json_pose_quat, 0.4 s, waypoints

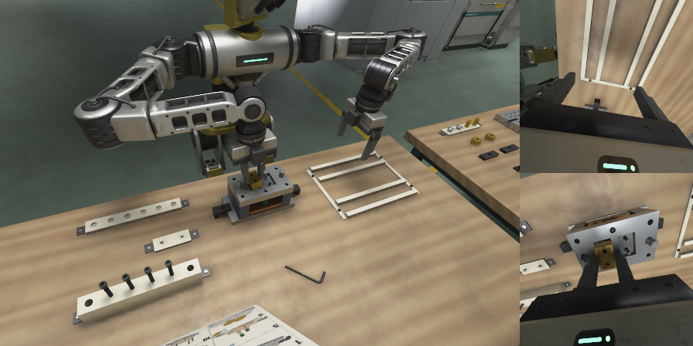R 372 -109 125, 7 8 -99, 2 100 9, 30. L 380 200 157, 0 0 -100, 100 -3 0, 106. Base. Camera 813 -338 627, -62 35 -70, 42 90 8
{"right": {"position": [0.372, -0.109, 0.125], "rotation": [0.035, 0.011, 0.998, 0.042], "gripper": 0.030}, "left": {"position": [0.380, 0.200, 0.157], "rotation": [0.000, 0.718, 0.696, 0.002], "gripper": 0.106}, "base": [0.000, 0.000, 0.000]}

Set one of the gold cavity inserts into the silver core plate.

{"right": {"position": [0.371, -0.110, 0.122], "rotation": [0.035, 0.011, 0.998, 0.043], "gripper": 0.019}}
